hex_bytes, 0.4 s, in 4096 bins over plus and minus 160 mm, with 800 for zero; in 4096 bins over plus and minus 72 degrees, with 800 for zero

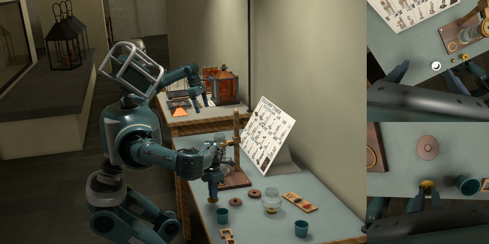R 67 837 1368, 0 100 0, 43 0 -90, 16. L 56 629 1884, 22 97 -11, -48 0 -88, 92. Base. Camera 897, -2 35 94, 100 7 0

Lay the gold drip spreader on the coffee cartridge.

92967A44A7F8804800FFF8008008008008008002A1800800800
